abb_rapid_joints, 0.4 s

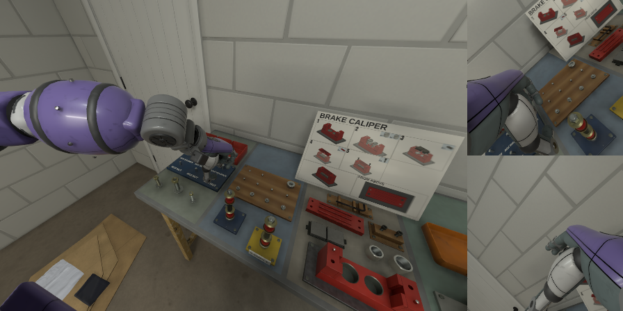R joints 38 50 21 129 -102 52 -103, 459 -226 468, 37 92 -9, 91 -35 21, 96, tips 15 -12 123, 21 106 124, 4 106 125, -13 107 122. L joints 125 67 -106 134 65 -60 53, 423 164 205, 0 0 -100, -92 38 0, 24, tips 16 -20 107, 16 -74 108, 7 -43 74, -10 -40 66. Torso joints 481. Base. Camera 141 28 523, 74 26 -63, 33 -94 0
T_ROB_R: MoveAbsJ [38.5,49.8,21.0,129.1,-102.0,52.0,-103.1], vmax, fine, tool0;
T_ROB_R: g_MoveTo 96.0;
T_ROB_R: Set_thumb [15.0,-12.0,123.1];
T_ROB_R: Set_index [21.1,105.6,124.2];
T_ROB_R: Set_middle [4.0,106.3,125.3];
T_ROB_R: Set_ring [-12.5,106.7,121.6];
T_ROB_L: MoveAbsJ [125.4,67.0,-105.7,134.2,65.0,-59.7,52.7], vmax, fine, tool0;
T_ROB_L: g_MoveTo 23.8;
T_ROB_L: Set_thumb [16.3,-20.0,106.6];
T_ROB_L: Set_index [16.4,-74.1,107.8];
T_ROB_L: Set_middle [6.7,-43.3,73.7];
T_ROB_L: Set_ring [-9.7,-39.9,65.5];
Set_torso [480.9];
Set_base [0.0,0.0,0.0];

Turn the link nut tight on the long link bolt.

Stop;
